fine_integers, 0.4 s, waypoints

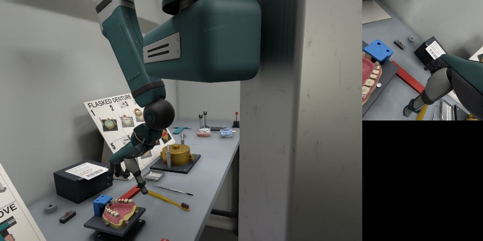R 306 235 51, 2 -2 -100, 73 68 0, 72, tips 15 -12 123, 15 105 124, 6 44 74. Base. Camera -308 299 364, 91 -35 -22, -37 -93 -4
30604,23530,5060,12403,28621,-113,7184,1509,-1240,12286,1545,10531,12354,631,4356,7440,0,0,0

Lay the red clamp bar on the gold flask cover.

30732,23614,4747,12395,28638,-104,5266,1501,-36,12394,1545,8738,12051,633,4361,7457,-4,0,0
